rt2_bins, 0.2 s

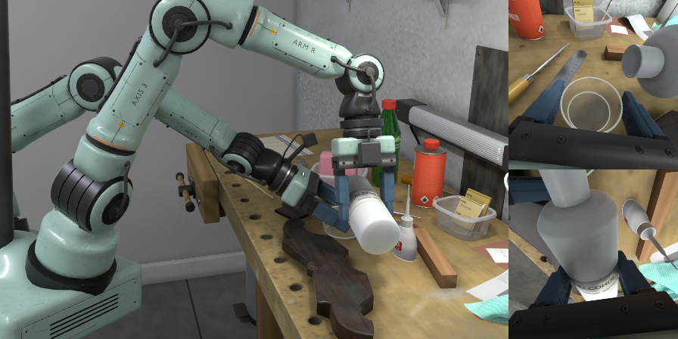R 144 -583 98, -25 -19 -95, 61 -79 0, 63. L 249 -504 37, 32 -80 -50, -93 -37 0, 83. Camera -682 -880 485, 80 50 -34, 52 -85 -2

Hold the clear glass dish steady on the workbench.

0 128 128 129 125 133 128 110 128 128 128 128 128 128 46
